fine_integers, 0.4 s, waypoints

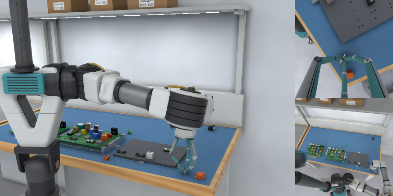R 163 -541 19, 0 0 -100, 20 -98 0, 5, tips 0 -11 199, 5 6 197, -6 6 198. Base. Camera -931 -492 599, 97 9 -25, 9 -100 -2
16281,-54133,1888,-31242,-3181,11,531,0,-1125,19922,471,594,19750,-584,595,19751,0,0,0

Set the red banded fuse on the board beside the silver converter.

22041,-42039,5199,-30759,-6573,-61,0,0,-252,19652,-3,22,19485,-93,52,19509,13,5,0
